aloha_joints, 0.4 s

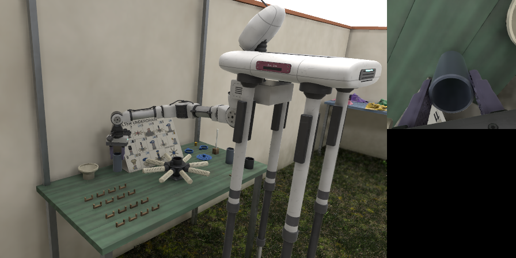R joints 3 84 -96 62 87 -82 105, 805 312 109, 0 0 -100, 71 71 0, 49. Torso joints 665. Base. Camera -537 1155 744, 65 -70 -28, -72 -69 6
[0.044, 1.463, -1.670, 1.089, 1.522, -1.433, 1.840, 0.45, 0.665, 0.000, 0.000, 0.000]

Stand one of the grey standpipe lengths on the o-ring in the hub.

[0.297, 1.532, -1.636, 1.506, 1.540, -1.505, 1.997, 0.36, 0.670, 0.000, 0.000, 0.000]
